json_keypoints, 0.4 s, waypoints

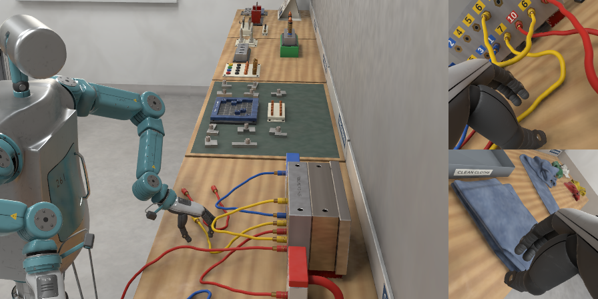R 273 -505 238, 0 0 -100, 34 -94 0, 27, tips 15 26 124, 21 68 125, 4 68 125. L 426 229 28, 24 5 -97, -96 -17 -24, 51, tips 15 -14 124, 21 -80 125, 4 -79 125. Base. Camera 637 -1319 981, -8 91 -40, 100 9 0
{"right": {"points": [273.8, -504.9, 358.1, 265.2, -482.6, 238.2, 281.3, -527.1, 238.1], "thumb": [14.9, 25.7, 124.4], "index": [20.9, 67.7, 125.3], "middle": [4.0, 68.5, 125.0]}, "left": {"points": [397.4, 223.4, 144.2, 391.9, 222.9, 19.2, 459.5, 235.0, 36.2], "thumb": [14.8, -13.9, 124.3], "index": [20.9, -79.7, 125.2], "middle": [4.1, -79.5, 125.3]}, "base": [0.0, 0.0, 0.000]}

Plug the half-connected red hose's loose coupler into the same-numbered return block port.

{"right": {"points": [273.9, -505.0, 357.9, 265.3, -482.6, 238.0, 281.5, -527.2, 237.8]}, "left": {"points": [386.8, 221.0, 265.0, 399.5, 223.7, 140.6, 464.1, 235.2, 167.7], "thumb": [15.0, -13.7, 124.4], "index": [21.5, -79.9, 125.1], "middle": [4.0, -79.4, 124.7]}}
